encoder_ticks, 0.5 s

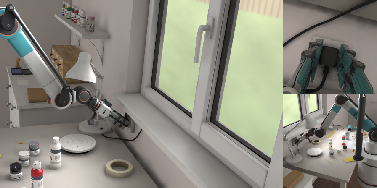R joints -52 48 146 -9 37 -169, 560 631 113, 57 57 -59, -71 71 0, 35. Torso joints 42. Camera 1172 -829 809, -32 89 -33, 93 37 9
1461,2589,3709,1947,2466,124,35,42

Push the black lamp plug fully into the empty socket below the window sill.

1463,2587,3716,1953,2457,116,24,43
